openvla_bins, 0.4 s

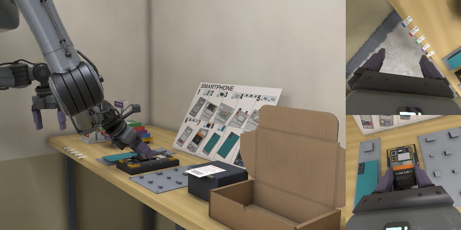R -95 123 1215, 59 61 52, 58 13 -81, 60. L -464 43 1387, 8 97 25, 96 0 -29, 94. Base. Camera 1180, 0 -99 -15

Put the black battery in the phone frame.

127 131 129 128 128 128 159 128 128 128 128 128 128 255 128 128 128
